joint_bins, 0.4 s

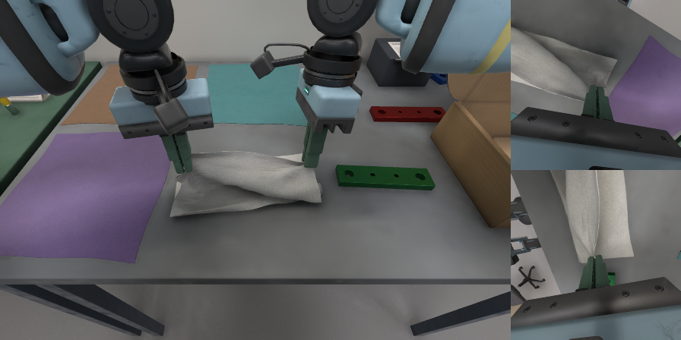R joints 138 25 -98 92 117 -91 -28, 488 -87 59, -22 5 -97, 97 8 -22, 2. L joints 135 31 -90 104 106 -94 -95, 475 111 61, -8 -2 -100, -20 98 0, 2. Torso joints 311. Base. Head 0 50. Camera 221 0 347, 64 0 -77, 0 -100 0

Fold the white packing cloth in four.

112 112 127 79 137 109 100 0 119 122 125 110 117 130 102 11 128 128 128 128 128 128
